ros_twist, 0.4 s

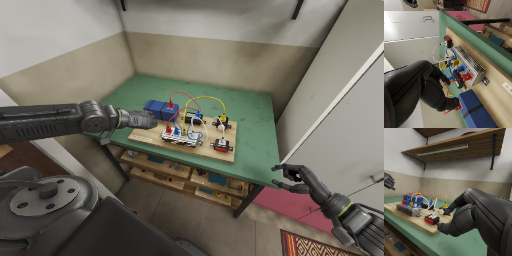R 411 -83 143, 6 79 -61, 77 35 54, 11, tips 13 22 105, 13 56 105, 6 36 62, -8 34 56, -18 33 50. L 402 383 152, 70 32 -64, -36 93 7, 19, tips 13 -17 104, 13 -61 106, 6 -37 62, -8 -34 55, -19 -34 49. Base. Head 29 46. Camera 122 39 543, 61 34 -72, 48 -88 0

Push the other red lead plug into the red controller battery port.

right_twist: {linear: {x: 0.000, y: 0.000, z: 0.000}, angular: {x: 0.00, y: 0.00, z: 0.00}}
right_gripper: {position: 0.012}
right_thumb: {thumb_x: 0.000, thumb_y: 0.000, thumb_z: 0.000}
right_index: {index_x: 0.000, index_y: 0.000, index_z: 0.000}
right_middle: {middle_x: 0.000, middle_y: 0.000, middle_z: 0.000}
right_ring: {ring_x: 0.000, ring_y: 0.000, ring_z: 0.000}
right_little: {little_x: 0.000, little_y: 0.000, little_z: 0.000}
left_twist: {linear: {x: -0.065, y: 0.080, z: 0.093}, angular: {x: 0.21, y: 0.23, z: 0.46}}
left_gripper: {position: 0.019}
left_thumb: {thumb_x: 0.000, thumb_y: 0.000, thumb_z: 0.000}
left_index: {index_x: 0.000, index_y: 0.000, index_z: 0.000}
left_middle: {middle_x: 0.000, middle_y: 0.000, middle_z: 0.000}
left_ring: {ring_x: 0.000, ring_y: 0.003, ring_z: 0.000}
left_little: {little_x: 0.002, little_y: 0.003, little_z: 0.004}
cmd_vel: {linear: {x: 0.000, y: 0.000}, angular: {z: 0.000}}
head: {pan: 0.00, tilt: 0.00}
